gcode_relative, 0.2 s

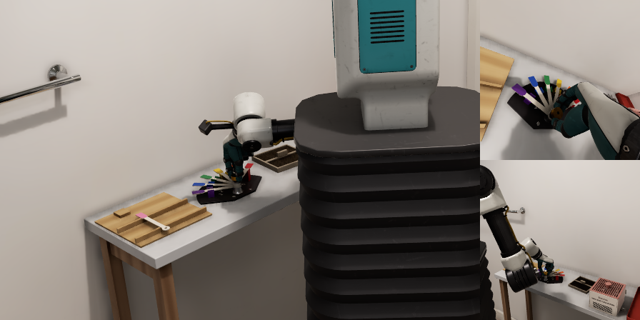R 320 -415 51, 0 1 -100, 38 -92 0, 17, tips 15 30 124, 24 62 126, 6 61 125, -10 42 56, -22 42 51. Base. Camera 80 1389 840, 12 -92 -38, -99 -9 -9

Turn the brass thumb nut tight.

G91 G1 X0.5 Y-0.4 Z-0.4 A-0.1 B-0.1 C-22.5 S2.1
